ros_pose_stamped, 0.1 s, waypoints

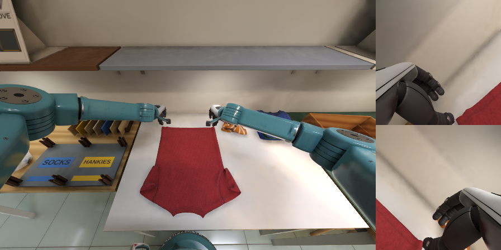R 650 -136 869, 22 2 -98, 97 10 22, 35, tips 15 22 124, 21 72 125, 4 72 125. L 665 138 865, 21 -1 -98, -97 7 -22, 35, tips 15 -22 124, 21 -72 125, 4 -72 125. Base. Head 0 46. Camera 158 0 1339, 70 0 -72, 0 -100 0
right_pose: {position: {x: 0.6502, y: -0.1355, z: 0.8690}, orientation: {x: 0.664, y: 0.739, z: 0.080, w: 0.075}}
right_gripper: {position: 0.0354}
right_thumb: {thumb_x: 0.0151, thumb_y: 0.0219, thumb_z: 0.1240}
right_index: {index_x: 0.0214, index_y: 0.0723, index_z: 0.1250}
right_middle: {middle_x: 0.0043, middle_y: 0.0723, middle_z: 0.1253}
left_pose: {position: {x: 0.6646, y: 0.1378, z: 0.8648}, orientation: {x: -0.678, y: 0.728, z: -0.078, w: 0.075}}
left_gripper: {position: 0.0352}
left_thumb: {thumb_x: 0.0149, thumb_y: -0.0215, thumb_z: 0.1244}
left_index: {index_x: 0.0215, index_y: -0.0718, index_z: 0.1250}
left_middle: {middle_x: 0.0042, middle_y: -0.0717, middle_z: 0.1250}
base: {forward: 0.0000, left: 0.0000, turn_left: 0.000}
head: {pan: -0.001, tilt: 0.799}

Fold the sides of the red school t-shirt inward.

right_pose: {position: {x: 0.6289, y: -0.1260, z: 0.8730}, orientation: {x: 0.611, y: 0.784, z: 0.083, w: 0.066}}
right_gripper: {position: 0.0353}
right_thumb: {thumb_x: 0.0150, thumb_y: 0.0213, thumb_z: 0.1241}
right_index: {index_x: 0.0214, index_y: 0.0725, index_z: 0.1249}
right_middle: {middle_x: 0.0043, middle_y: 0.0728, middle_z: 0.1252}
left_pose: {position: {x: 0.6632, y: 0.1385, z: 0.8648}, orientation: {x: -0.642, y: 0.760, z: -0.076, w: 0.065}}
left_gripper: {position: 0.0358}
left_thumb: {thumb_x: 0.0149, thumb_y: -0.0207, thumb_z: 0.1244}
left_index: {index_x: 0.0212, index_y: -0.0723, index_z: 0.1250}
left_middle: {middle_x: 0.0042, middle_y: -0.0716, middle_z: 0.1250}
head: {pan: -0.001, tilt: 0.796}
